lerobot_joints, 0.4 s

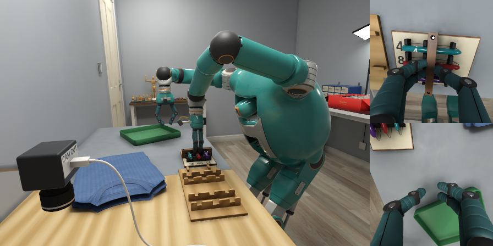R joints 102 72 -64 113 -84 92 -104, 472 -198 133, 1 0 -100, 98 -19 0, 22, tips 0 -20 146, 12 20 147, -12 19 147. L joints 133 38 -108 114 -83 60 -2, 396 9 48, 4 4 -100, -19 -98 -4, 9, tips 0 12 143, 12 -14 147, -12 -15 147. Torso joints 386. Base. Camera 732 878 365, -31 -93 -21, -95 32 -4
{"right_j1.pos": 102.1, "right_j2.pos": 72.1, "right_j3.pos": -64.4, "right_j4.pos": 113.4, "right_j5.pos": -84.4, "right_j6.pos": 92.2, "right_j7.pos": -103.7, "right_grip.pos": 18, "right_thumb_x.pos": 0.0, "right_thumb_y.pos": -19.9, "right_thumb_z.pos": 146.1, "right_index_x.pos": 11.5, "right_index_y.pos": 19.6, "right_index_z.pos": 147.1, "right_middle_x.pos": -11.5, "right_middle_y.pos": 19.4, "right_middle_z.pos": 147.1, "left_j1.pos": 133.4, "left_j2.pos": 38.1, "left_j3.pos": -107.6, "left_j4.pos": 114.5, "left_j5.pos": -82.7, "left_j6.pos": 60.5, "left_j7.pos": -2.3, "left_grip.pos": 7, "left_thumb_x.pos": 0.0, "left_thumb_y.pos": 11.7, "left_thumb_z.pos": 143.2, "left_index_x.pos": 11.5, "left_index_y.pos": -14.2, "left_index_z.pos": 146.7, "left_middle_x.pos": -11.5, "left_middle_y.pos": -14.6, "left_middle_z.pos": 146.6, "t1.pos": 386.4, "forward.pos": 0.0, "left.pos": 0.0, "turn_left.pos": 0.0}

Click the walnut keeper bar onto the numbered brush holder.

{"right_j1.pos": 102.3, "right_j2.pos": 72.2, "right_j3.pos": -64.3, "right_j4.pos": 113.4, "right_j5.pos": -84.3, "right_j6.pos": 92.3, "right_j7.pos": -103.7, "right_grip.pos": 18, "right_thumb_x.pos": 0.0, "right_thumb_y.pos": -20.0, "right_thumb_z.pos": 146.0, "right_index_x.pos": 11.5, "right_index_y.pos": 18.9, "right_index_z.pos": 147.0, "right_middle_x.pos": -11.5, "right_middle_y.pos": 19.6, "right_middle_z.pos": 147.1, "left_j1.pos": 133.9, "left_j2.pos": 38.5, "left_j3.pos": -107.1, "left_j4.pos": 114.6, "left_j5.pos": -81.7, "left_j6.pos": 61.4, "left_j7.pos": -2.8, "left_grip.pos": 0, "left_thumb_x.pos": 0.0, "left_thumb_y.pos": -15.9, "left_thumb_z.pos": 127.1, "left_index_x.pos": 11.5, "left_index_y.pos": 12.6, "left_index_z.pos": 133.5, "left_middle_x.pos": -11.5, "left_middle_y.pos": 11.2, "left_middle_z.pos": 134.4, "t1.pos": 386.2, "forward.pos": 0.0, "left.pos": 0.0, "turn_left.pos": 0.0}
